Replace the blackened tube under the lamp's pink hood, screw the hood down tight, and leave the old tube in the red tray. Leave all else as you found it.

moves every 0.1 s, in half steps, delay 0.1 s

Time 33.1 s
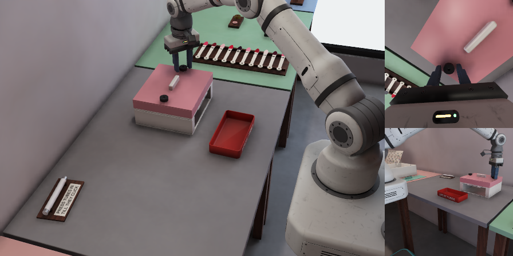C539 R486720604500600500407500463038e537624535

R501500498500624500500
R502500501500600500462
R500498500500554500500
hold
hold
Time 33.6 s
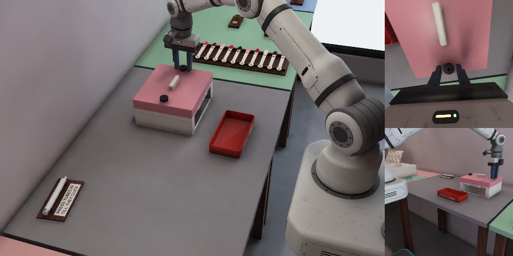C539 R486720604500600500408500539032e537624535

hold
hold
R500500500500474500500
R500500500500428500500
R500500500500392500500
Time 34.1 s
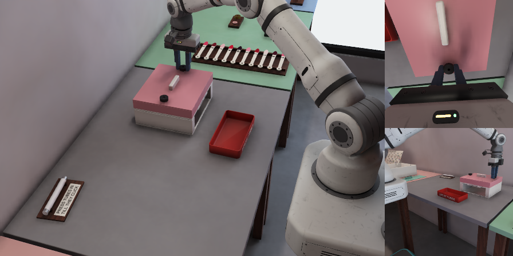C539 R486720604500600500404500528025e537624535

R500500500500378500500
R500500500500376500500
R500500500500376500500
R500500500500378500500
R500500500500378500500
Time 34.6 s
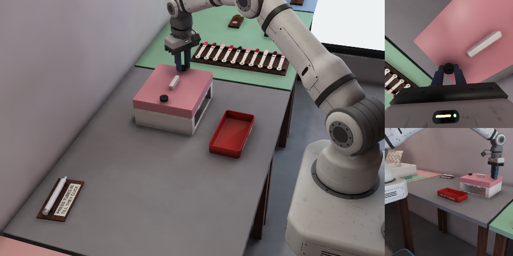C539 R486720603500600500428500430025e537624535

R500500500498376499500
R500500500498376499500
R500500500498376499500
R500500500499378502500
R502498501497378501500
